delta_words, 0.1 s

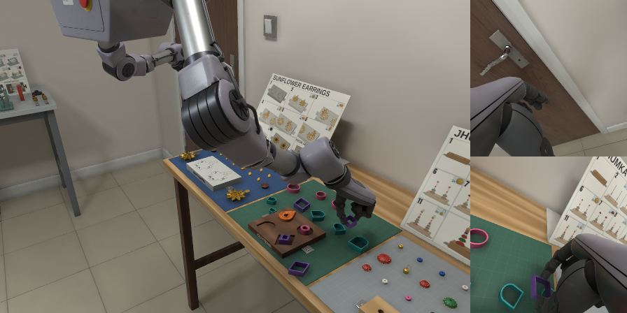R 284 551 749, 0 100 -1, 98 0 17, 12, tips 14 27 124, 22 65 126, 5 43 70, -11 41 62, -27 38 56. L -209 456 1644, 0 100 0, -67 0 -74, 96, tips 15 12 123, 26 -105 124, 5 -106 125, -16 -106 122, -40 -102 103. Base. Camera 614, -1 44 90, 100 3 0

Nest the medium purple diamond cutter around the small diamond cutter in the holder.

R left 60 up 3 near 8 cw 14 close 12t501505499i499496499m500500501r500500500l500500500 L away 1 tipaway 0 B500500500
